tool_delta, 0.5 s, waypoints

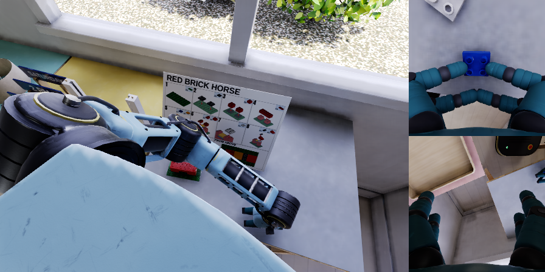R 469 278 -190, 0 100 0, -77 0 64, 112, tips 19 -66 131, 19 66 131, -19 66 131, -19 -66 131. L 185 719 84, 0 100 0, 100 0 -8, 20, tips 19 17 109, 19 -19 110, -19 -6 103, -19 6 103. Base. Head 40 60. Camera 727, 0 87 50, 100 0 0

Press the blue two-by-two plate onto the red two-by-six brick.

R500501500500500500500t500500500i500500500m500500500r500500500 L566392460500500430485t500487491i500520485m500505497r500495496 B500500500
